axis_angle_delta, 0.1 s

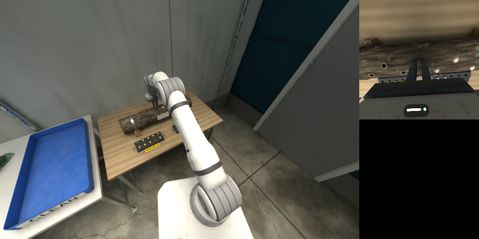R 737 213 156, 0 0 -100, 36 -93 0, 11. Camera 2 138 793, 66 -11 -75, -16 -99 0

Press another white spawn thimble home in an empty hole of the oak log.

position: 0.0 0.0 -0.3; gripper: 2.6
